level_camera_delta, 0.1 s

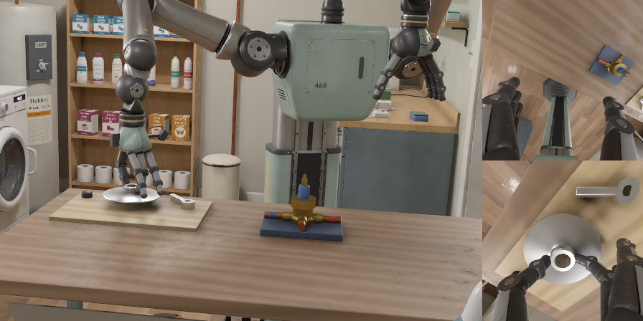R -245 454 1674, 1 100 0, 65 -1 -76, 34, tips 0 -27 144, 23 87 141, 0 25 146, -23 87 141. L 389 200 1631, 0 100 0, -96 0 -27, 126, tips 0 76 145, 23 -74 147, 0 -74 147, -23 -74 147. Base. Camera 1393, 1 22 97, 100 -4 0

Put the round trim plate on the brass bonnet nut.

R552479486500490500485t500526490i500498501m500462482r500493504 L501500500500500500500 B500500500
